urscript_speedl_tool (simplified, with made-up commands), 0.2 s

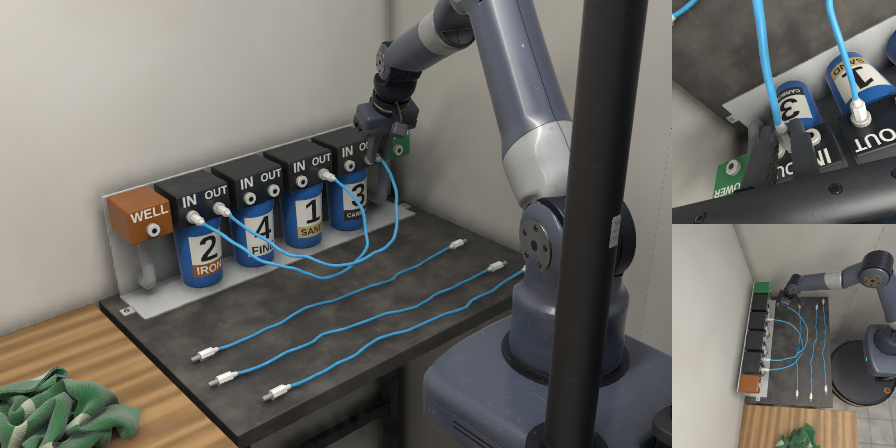R 58 547 1450, -18 91 38, -90 1 -44, 14. Base. Camera 1557, -2 43 90, 100 4 0

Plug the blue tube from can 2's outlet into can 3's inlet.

speedl(in_tool([-0.019, 0.043, 0.120, -0.26, -0.01, -0.56]), a=5)
rq_move(255)
set_base([0.000, 0.000, 0.00])
